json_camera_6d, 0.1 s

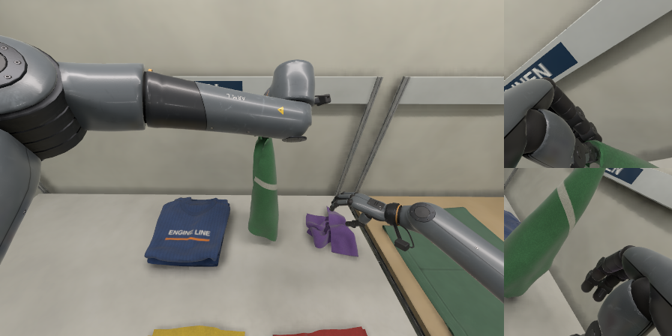R 307 161 646, -32 51 80, -61 -75 23, 52, tips 17 13 123, 27 81 124, 6 81 124, -16 81 121. L 38 -108 555, -8 62 78, 35 75 -56, 0, tips 13 -39 123, 24 -51 125, 6 -55 126, -13 -47 121. Base. Head -5 36. Camera 1558, 0 -81 -59
{"right": {"position": [0.307, 0.161, 0.646], "rotation": [-0.720, 0.413, -0.558, -0.614, -0.754, 0.234], "gripper": 0.052, "thumb": [0.017, 0.013, 0.123], "index": [0.027, 0.081, 0.124], "middle": [0.006, 0.081, 0.124], "ring": [-0.016, 0.081, 0.121]}, "left": {"position": [0.038, -0.108, 0.555], "rotation": [0.934, -0.224, 0.278, 0.348, 0.750, -0.563], "gripper": 0.000, "thumb": [0.013, -0.039, 0.123], "index": [0.024, -0.051, 0.125], "middle": [0.006, -0.055, 0.126], "ring": [-0.013, -0.047, 0.121]}, "base": [0.000, 0.000, 0.000], "head": [-0.086, 0.629]}

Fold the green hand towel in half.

{"right": {"position": [0.312, 0.163, 0.644], "rotation": [-0.732, 0.408, -0.545, -0.606, -0.756, 0.249], "gripper": 0.052, "thumb": [0.017, 0.013, 0.123], "index": [0.027, 0.081, 0.124], "middle": [0.006, 0.081, 0.124], "ring": [-0.016, 0.081, 0.121]}, "left": {"position": [0.045, -0.111, 0.557], "rotation": [0.967, -0.174, 0.184, 0.248, 0.793, -0.556], "gripper": 0.000, "thumb": [0.022, -0.080, 0.100], "index": [0.022, -0.025, 0.111], "middle": [0.006, -0.039, 0.118], "ring": [-0.013, -0.048, 0.121]}, "base": [0.000, 0.000, 0.000], "head": [-0.085, 0.630]}
